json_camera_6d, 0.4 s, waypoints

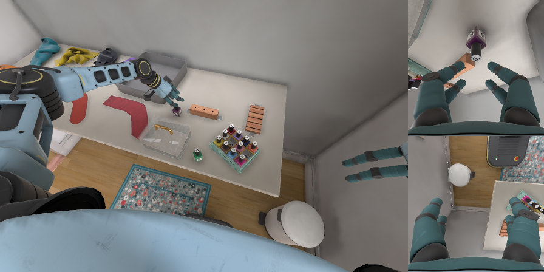R 397 90 349, 2 53 85, -97 -19 14, 112, tips 19 -66 131, 19 66 131, -19 66 131, -19 -66 131. L -128 -177 744, 47 27 84, -44 -76 48, 38, tips 19 27 131, 19 -27 131, -19 -27 131, -19 26 131. Base. Camera 644, -2 -53 -85
{"right": {"position": [0.397, 0.090, 0.349], "rotation": [-0.231, 0.827, -0.513, -0.973, -0.188, 0.135], "gripper": 0.112, "thumb": [0.019, -0.066, 0.131], "index": [0.019, 0.066, 0.131], "middle": [-0.019, 0.066, 0.131], "ring": [-0.019, -0.066, 0.131]}, "left": {"position": [-0.128, -0.177, 0.744], "rotation": [-0.767, 0.596, 0.236, -0.441, -0.758, 0.481], "gripper": 0.038, "thumb": [0.019, 0.027, 0.131], "index": [0.019, -0.027, 0.131], "middle": [-0.019, -0.027, 0.131], "ring": [-0.019, 0.026, 0.131]}, "base": [0.000, 0.000, 0.000]}

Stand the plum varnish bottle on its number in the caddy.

{"right": {"position": [0.397, 0.090, 0.349], "rotation": [-0.231, 0.827, -0.513, -0.973, -0.188, 0.135], "gripper": 0.112, "thumb": [0.019, -0.066, 0.131], "index": [0.019, 0.066, 0.131], "middle": [-0.019, 0.066, 0.131], "ring": [-0.019, -0.066, 0.131]}, "left": {"position": [-0.128, -0.175, 0.749], "rotation": [-0.768, 0.595, 0.236, -0.441, -0.759, 0.478], "gripper": 0.034, "thumb": [0.019, 0.021, 0.131], "index": [0.019, -0.021, 0.131], "middle": [-0.019, -0.022, 0.131], "ring": [-0.019, 0.021, 0.131]}, "base": [0.000, 0.000, 0.000]}
